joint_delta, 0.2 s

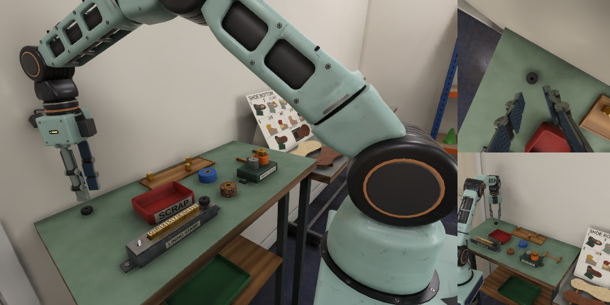R joints -1 43 7 68 -5 70 -22, 635 49 78, -1 0 -100, 48 -88 0, 38. Torso joints 311. Base. Camera 92 330 343, 44 -82 -36, -89 -45 -5

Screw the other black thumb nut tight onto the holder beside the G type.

R503536519468481493414500 B500500500
